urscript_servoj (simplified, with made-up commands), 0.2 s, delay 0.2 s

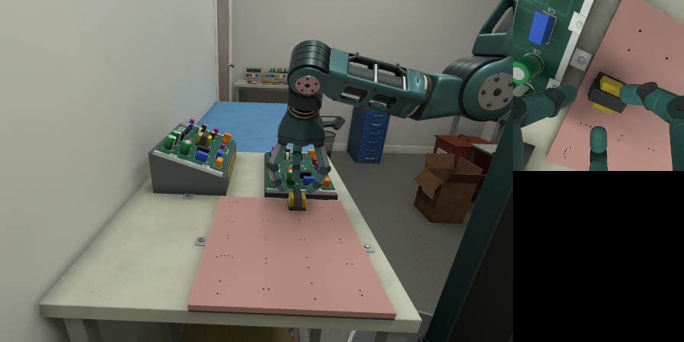R joints 26 15 87 -41 -101 -96, 389 -232 838, 0 0 -100, 49 87 0, 48, tips 0 -33 152, 28 16 152, -28 16 153. Torso joints 735. Base. Camera 696 234 1100, -38 -83 -40, -91 41 3
servoj([0.4581, 0.2568, 1.5240, -0.7167, -1.7664, -1.6686])
rq_move(172)
set_thumb([0.000, -0.033, 0.152])
set_index([0.028, 0.016, 0.152])
set_middle([-0.028, 0.016, 0.153])
set_torso([0.735])
set_base([0.000, 0.000, 0.0000])

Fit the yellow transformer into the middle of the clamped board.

servoj([0.4359, 0.2234, 1.4800, -0.6990, -1.6759, -1.6503])
set_index([0.028, 0.016, 0.153])
set_middle([-0.028, 0.016, 0.152])
